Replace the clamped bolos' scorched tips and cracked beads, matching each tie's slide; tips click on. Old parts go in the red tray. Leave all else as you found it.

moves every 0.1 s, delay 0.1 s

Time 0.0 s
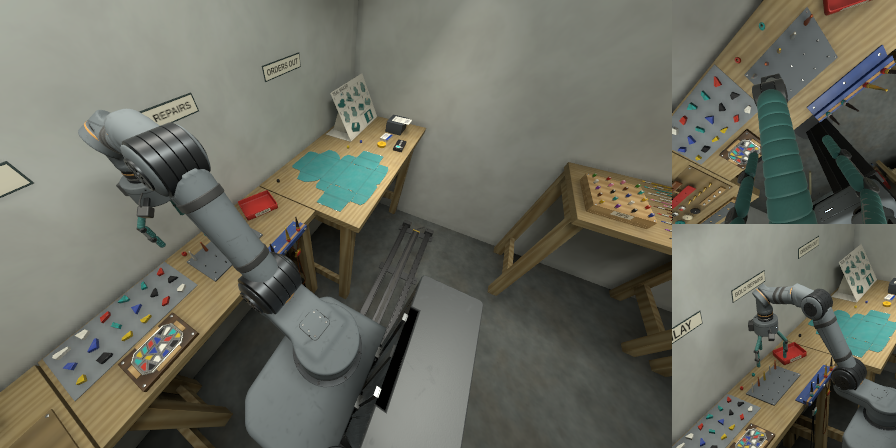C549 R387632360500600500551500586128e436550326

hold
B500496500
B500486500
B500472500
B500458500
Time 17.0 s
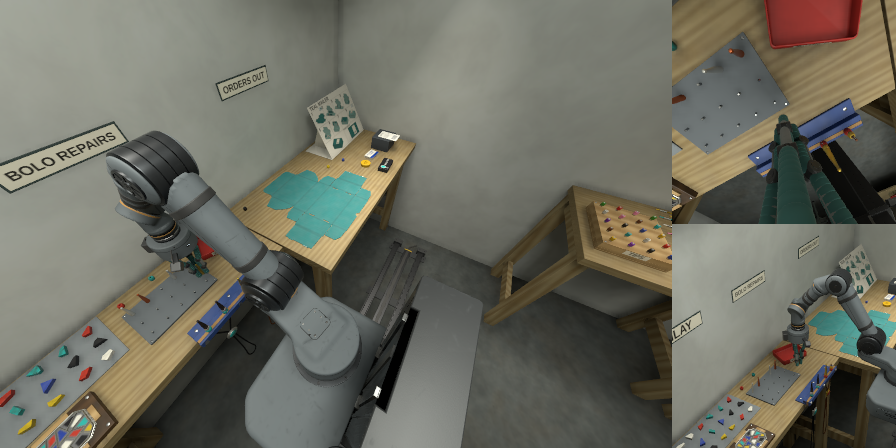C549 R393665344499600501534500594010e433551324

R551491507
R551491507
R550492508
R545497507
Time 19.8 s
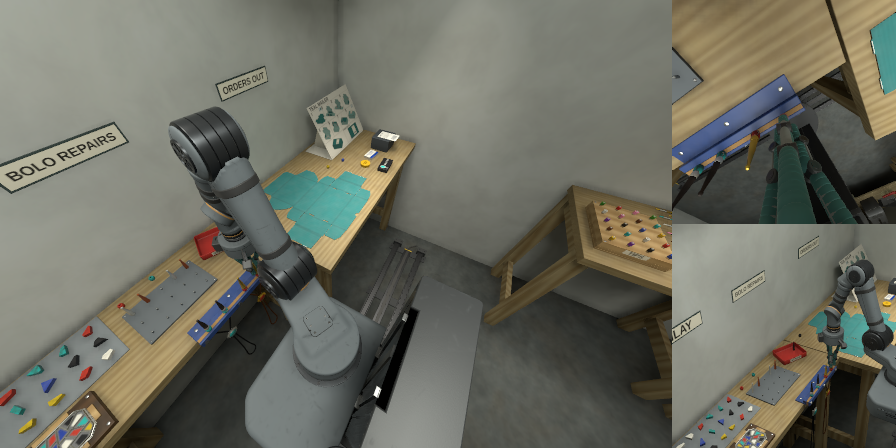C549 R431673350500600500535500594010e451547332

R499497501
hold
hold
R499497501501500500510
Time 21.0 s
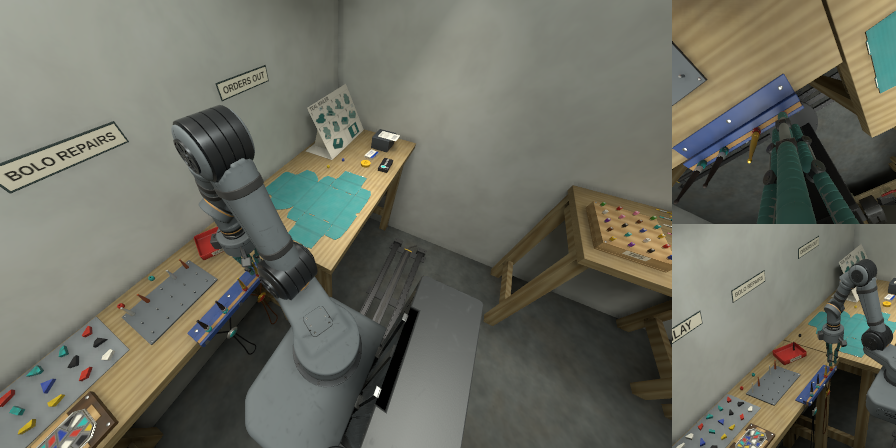C549 R431669349500600500535500594020e455545329

R500494500
hold
hold
R500501500500500500480
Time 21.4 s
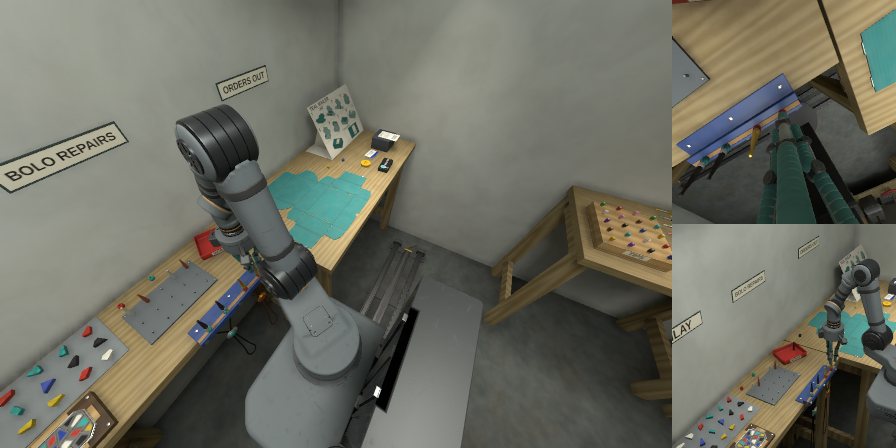C549 R431667349500600500535500594020e457544328

hold
hold
hold
hold
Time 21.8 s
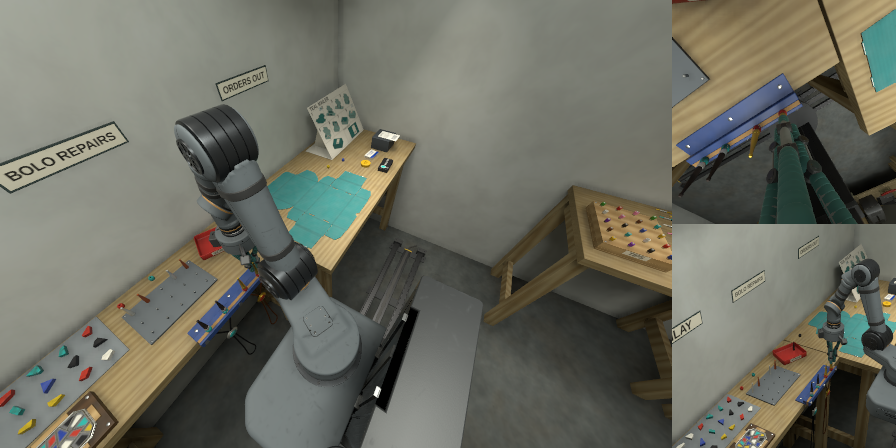C549 R431667349500600500535500594009e457544328

hold
hold
hold
hold
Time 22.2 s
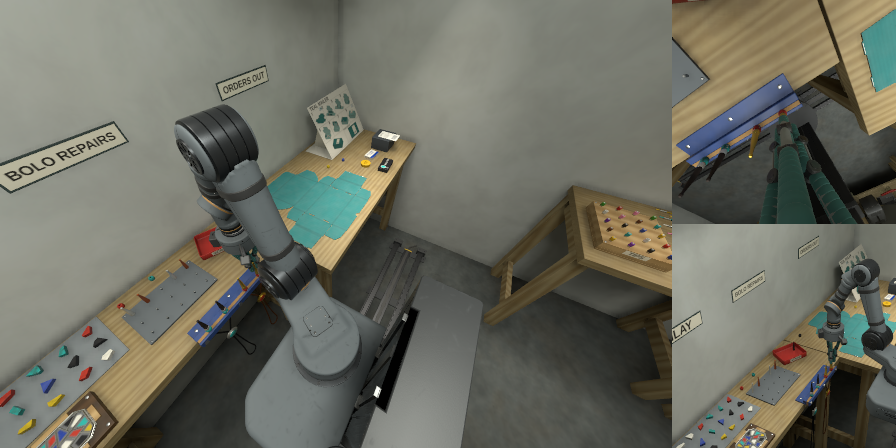C549 R431667349500600500535500594008e457544328

hold
R500503500
R500506500
R500509500
R500512500
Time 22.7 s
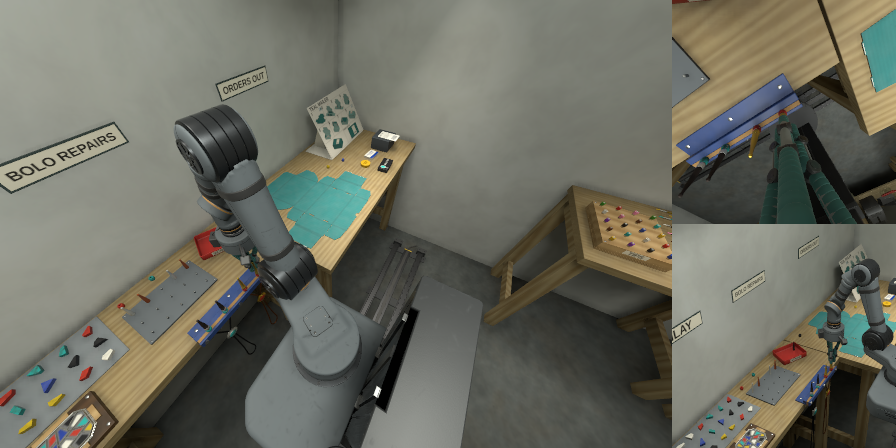C549 R431668350499600501535500594008e456544328

hold
hold
hold
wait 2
R500505500
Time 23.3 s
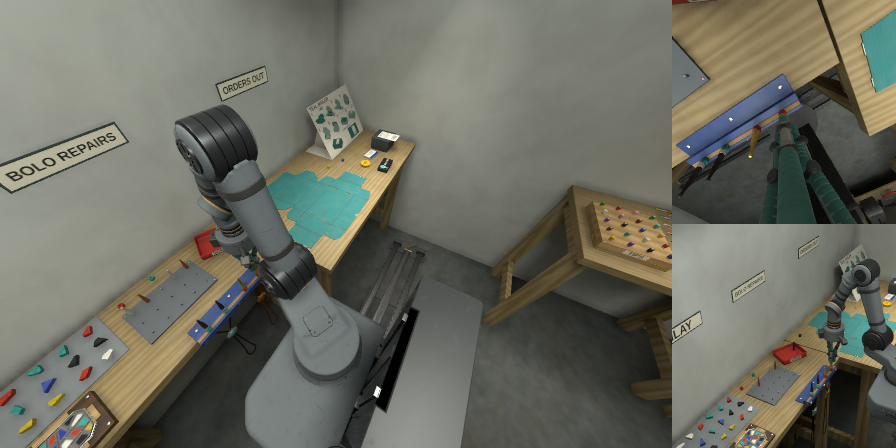C549 R431667350499600501535499594008e456544329

R500499500
R500498500
hold
hold
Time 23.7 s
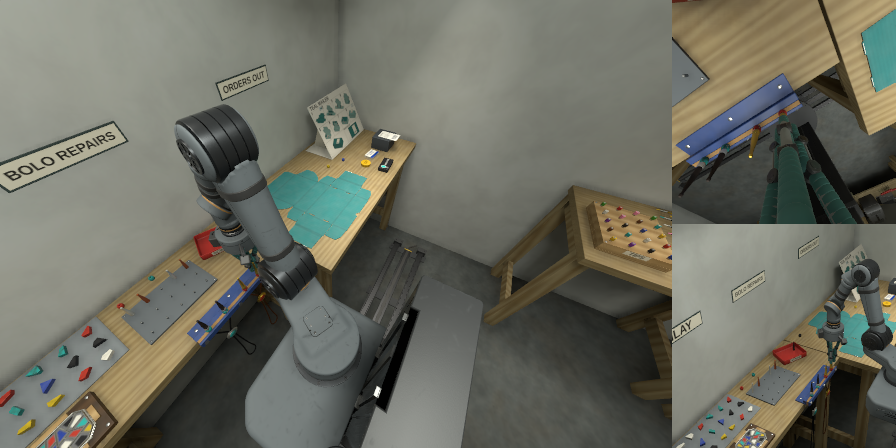C549 R431667349500600500535500594008e458544327

R500498500500500500519
hold
hold
hold
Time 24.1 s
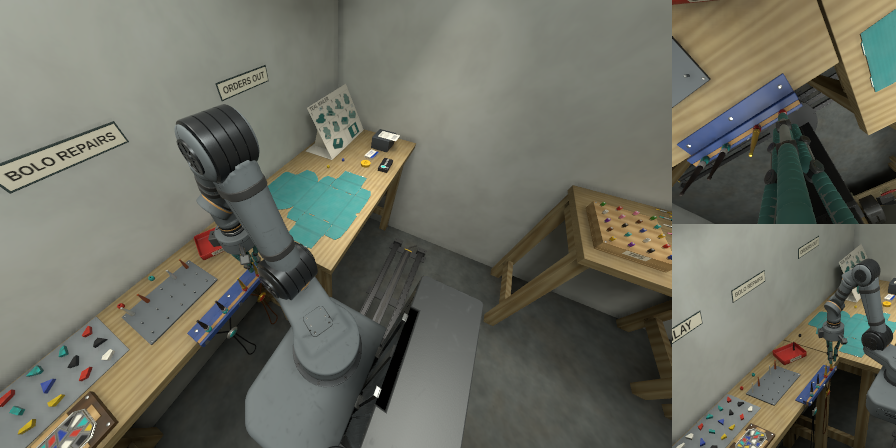C549 R431667349500600500535500594020e458544327

hold
hold
R501498500
R501489500
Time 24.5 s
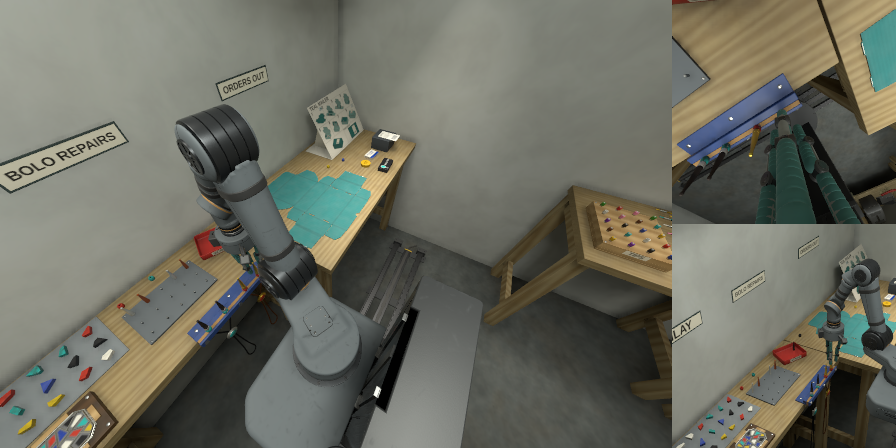C549 R431667349500600500535500594028e458544327

R500480499
R498475497
R496475493
R488484481
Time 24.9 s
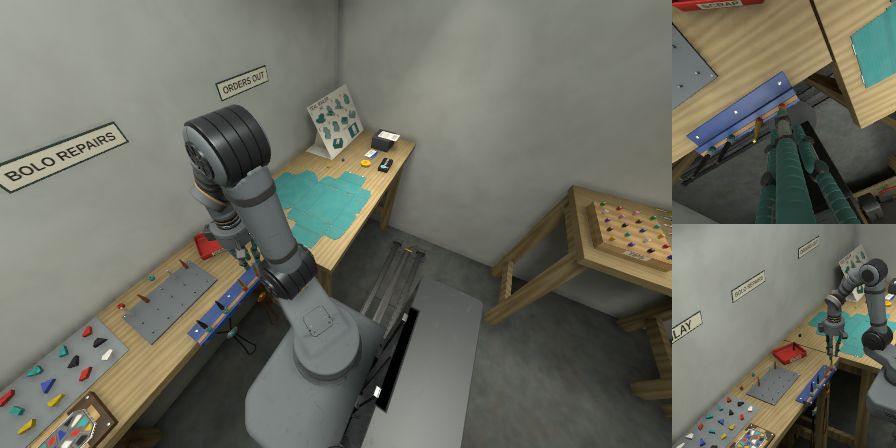C549 R431658348499600500535500594028e463542323

R481495469500500499500
R481506470
R486516478
R494528490
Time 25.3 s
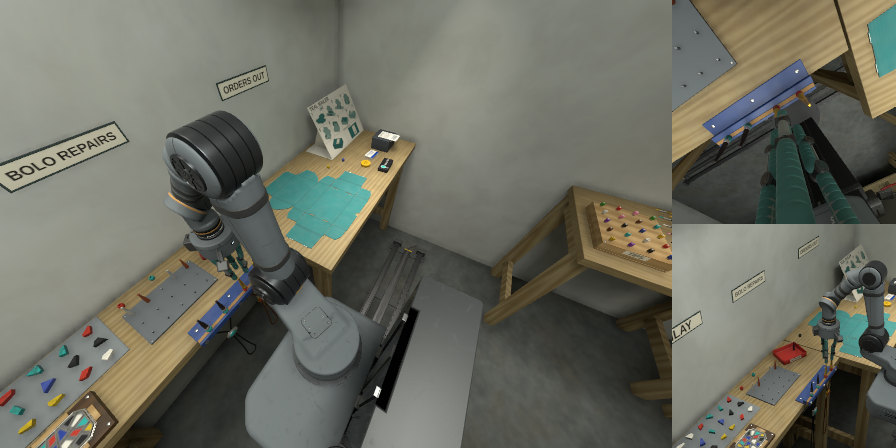C549 R424657337501600501534499594028e462542316

R499535498
R500531500e476509519
R500523500e485508517
R501511500
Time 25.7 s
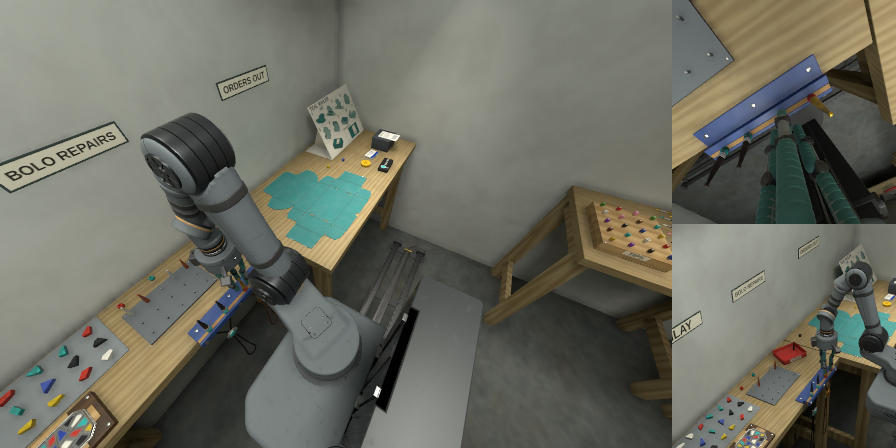C549 R423670335501600500535499594028e450545321

R501503500
hold
hold
hold
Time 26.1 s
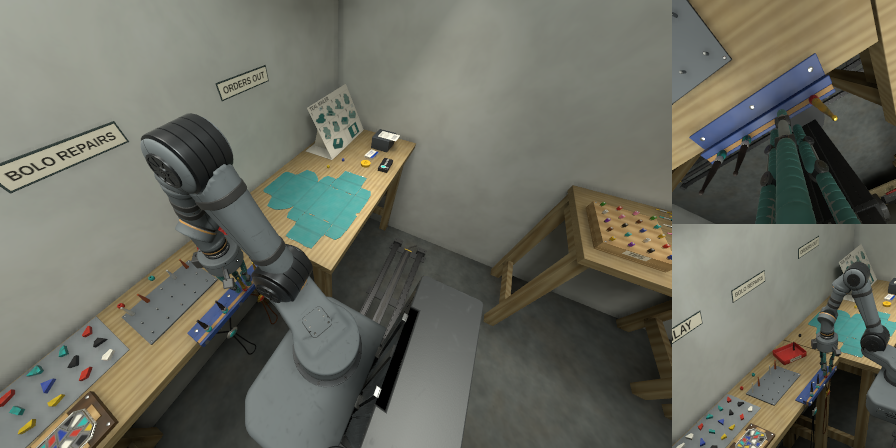C549 R423672335500600500535500594028e448546323

R500500500500500500472
hold
hold
hold
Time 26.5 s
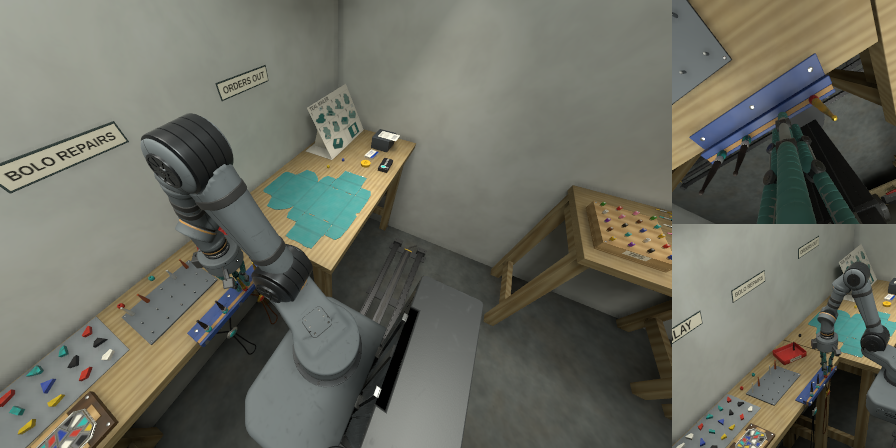C549 R423672335500600500535500594015e448546323

hold
hold
hold
hold
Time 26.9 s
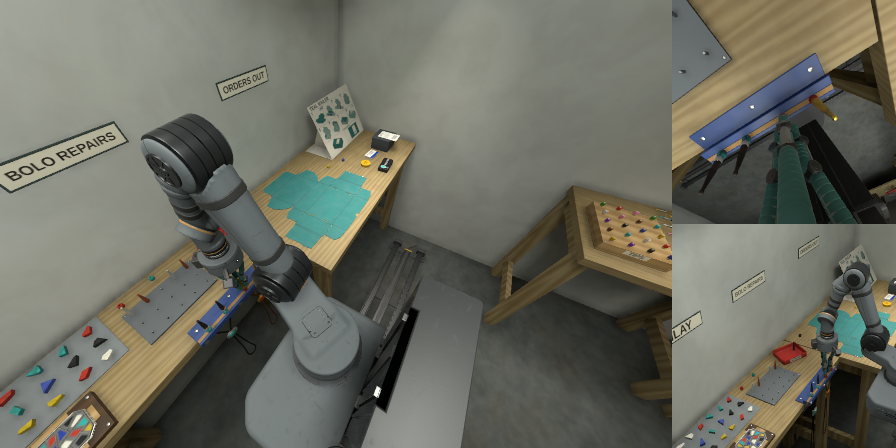C549 R423672335500600500535500594011e448546323

R499499501
R499494501
R499488501
R498480501e522494495
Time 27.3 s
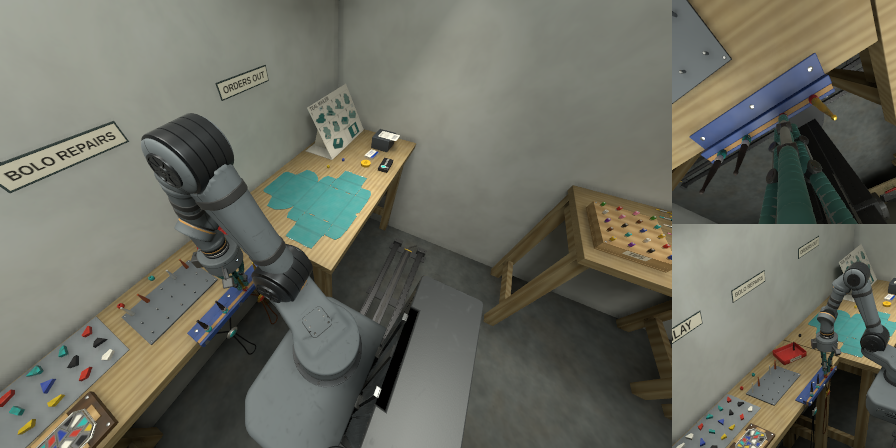C549 R424671335501600500535500594010e449546323

R495476502e522494495
R484485505
R468496508
R457504510
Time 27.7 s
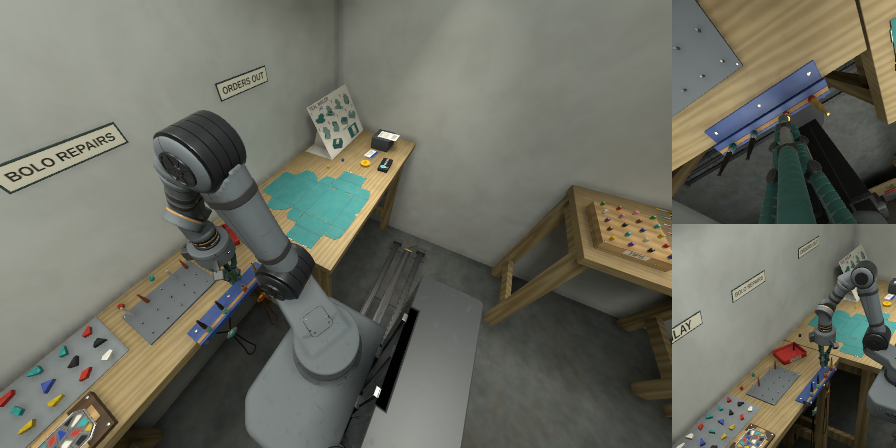C549 R417664337500600500535500594010e453544322

R452507512
R451508513
R452509512
R456512511
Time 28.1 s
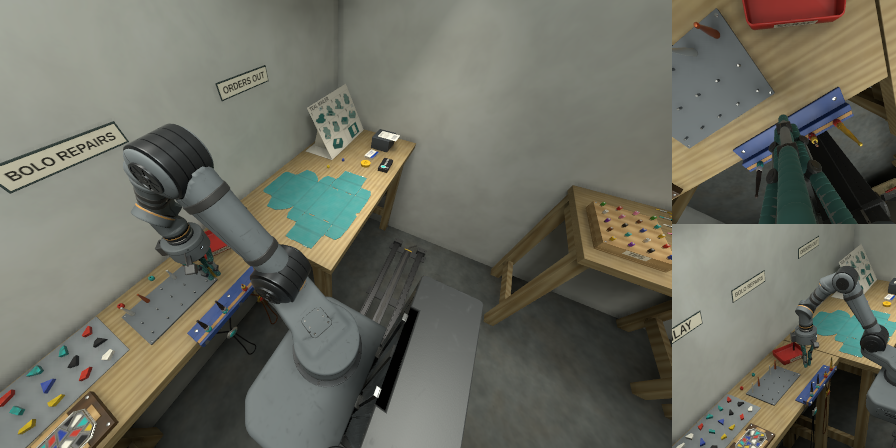C549 R397667342501600500535500594010e437550325

R464515509
R479517505
R492516502
R499509501
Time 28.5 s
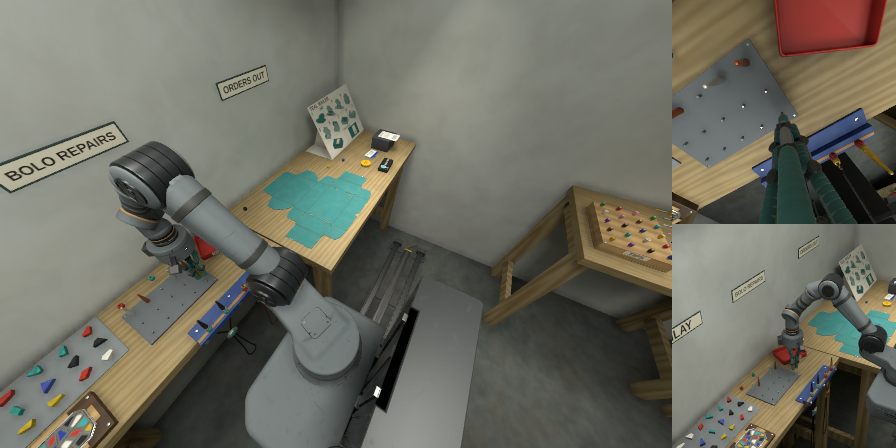C549 R385674345501600500534500594010e425559328

hold
hold
hold
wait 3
R500509499
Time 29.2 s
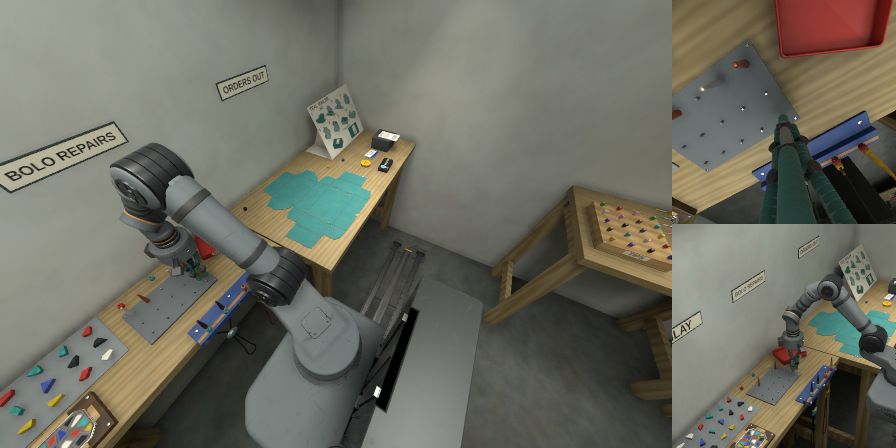C549 R385676345500600500535500594010e424560329

R500517499
R500519500
R500515500
R500509500
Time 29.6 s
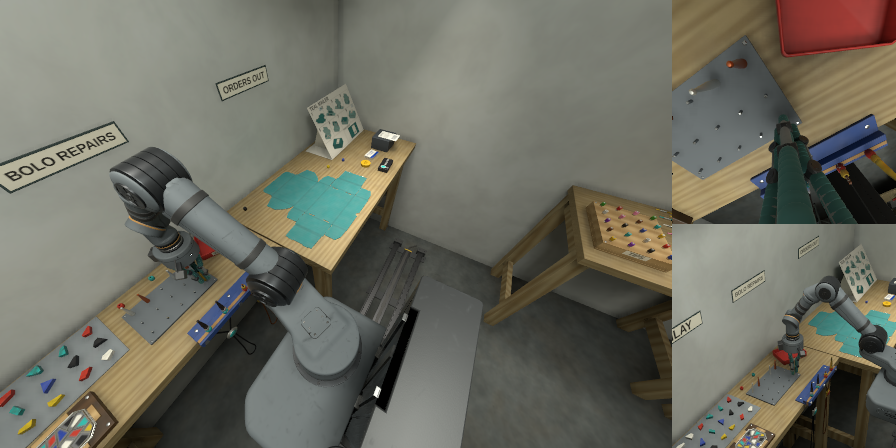C549 R385681345501600500534500594011e421563330

hold
hold
R500501500500500500517
hold
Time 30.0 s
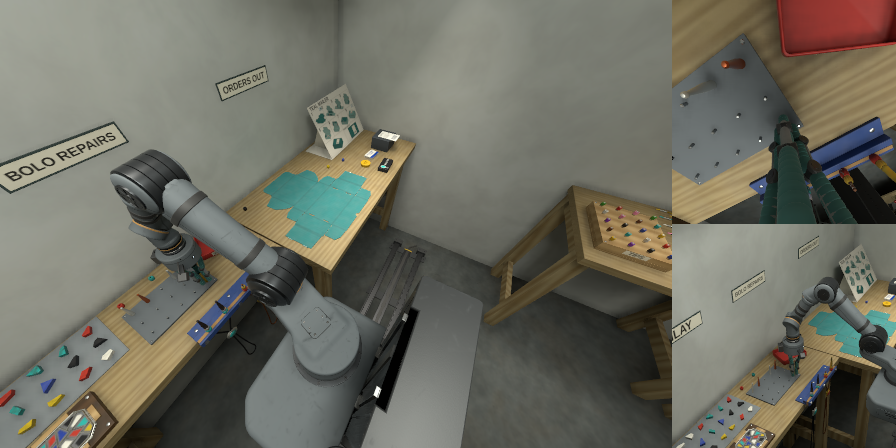C549 R385683345500600500535500594010e420564330

hold
hold
hold
hold
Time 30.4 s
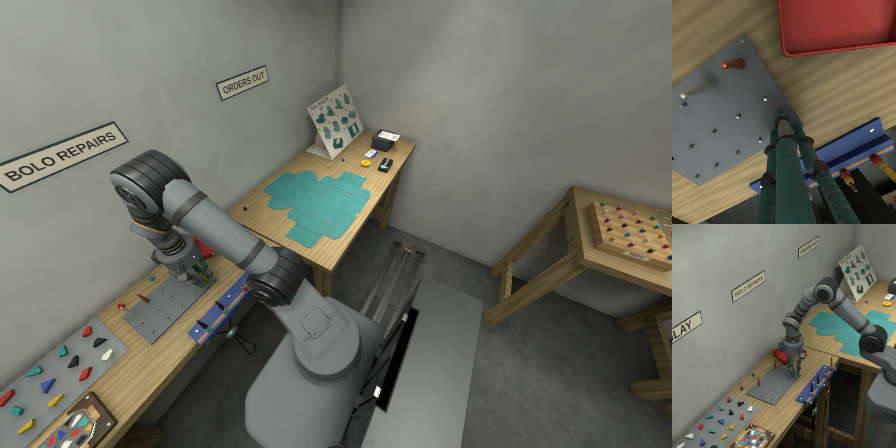C549 R385684345500600500535500594028e420564330

R500494500
R500485500
R500475500
R501466500
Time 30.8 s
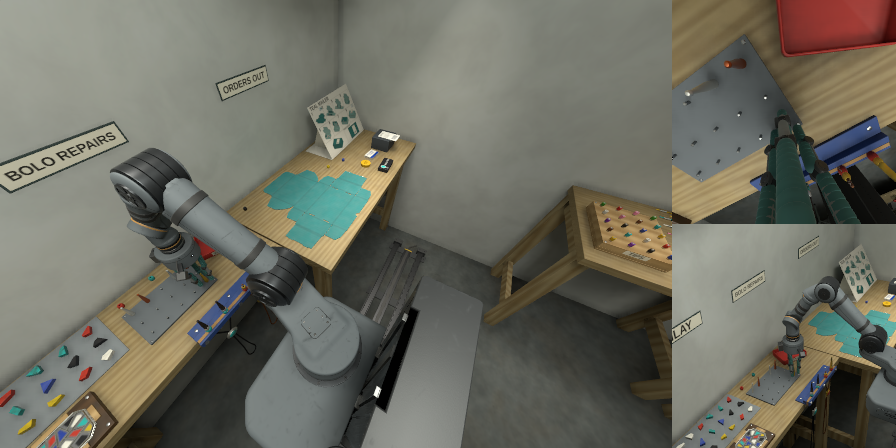C549 R385681345500600500534500594028e422562329

R505465499
R513470497
R526480493
R540489489
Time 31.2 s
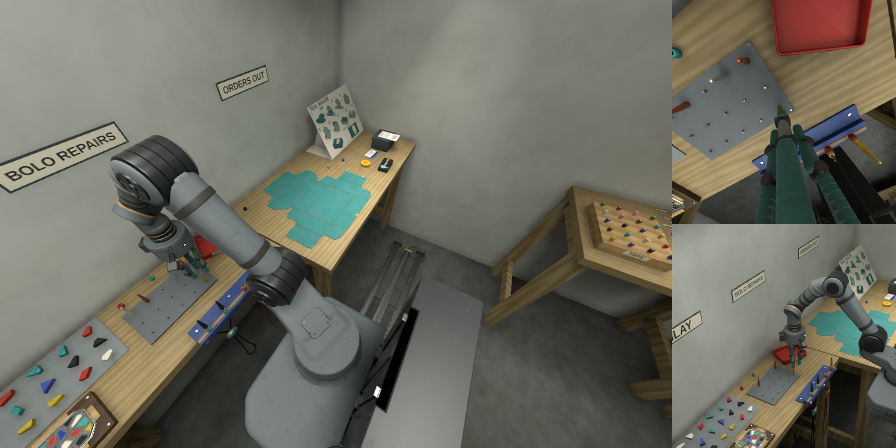C549 R387666345500600500534500594028e430555326

R548495488
R550498487
R549502487
R547506487
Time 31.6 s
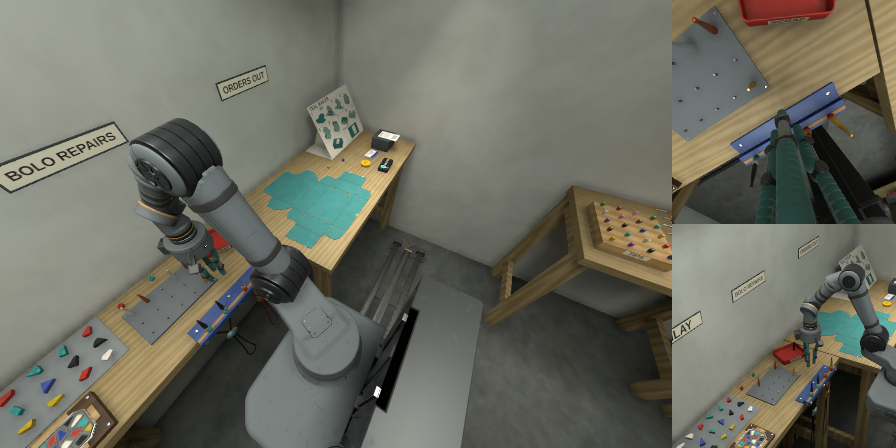C549 R406663339499600501534499594028e445547323

R538514490
R522523495e498504510
R509526498e487510515
R503523499e484511512
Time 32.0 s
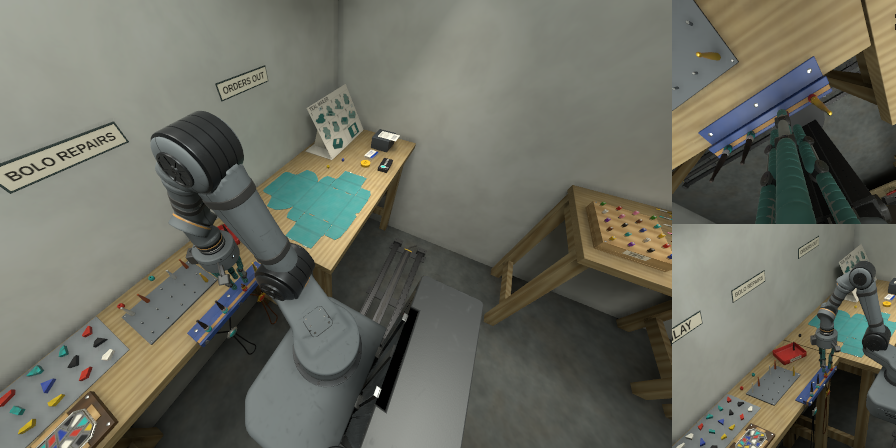C549 R422669335500600501535499594028e452545323

R501515499
R500506499
hold
hold
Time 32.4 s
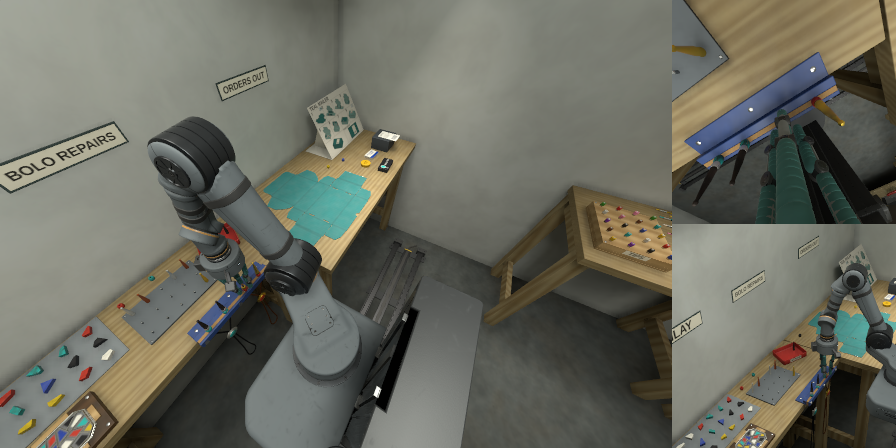C549 R423676335500600500535499594028e447548326

hold
hold
R500500500500500500482
hold
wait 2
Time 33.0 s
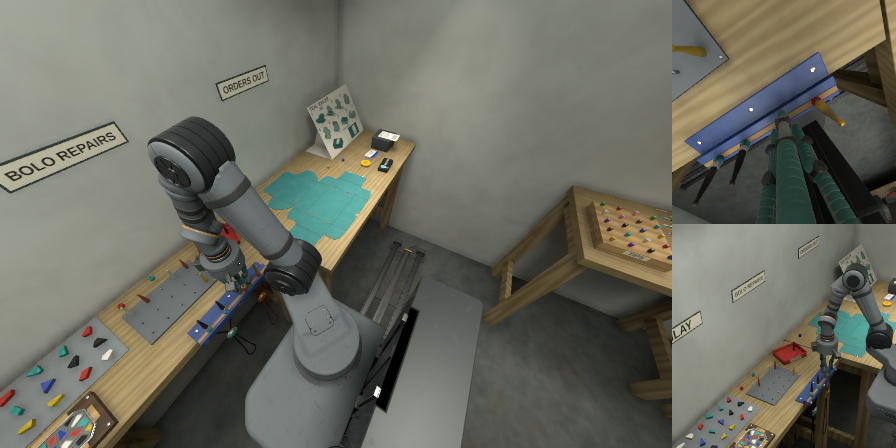C549 R423676335500600500535500594021e447548326

hold
hold
R500494500
R500484500
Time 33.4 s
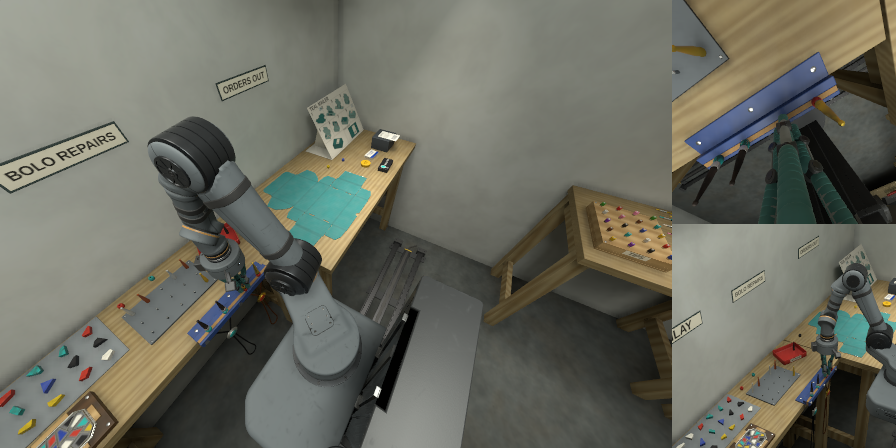C549 R423676335500600500535500594013e447548326

R497477500e525493497
R493474500e525495498
R480478500
R465489500
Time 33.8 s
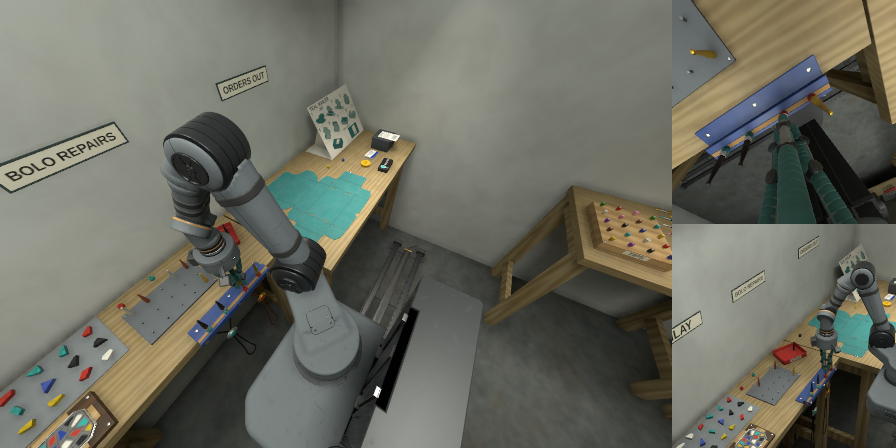C549 R422667335501600501535499594013e455546324

R452501499
R448507499
R448509499
R447509500
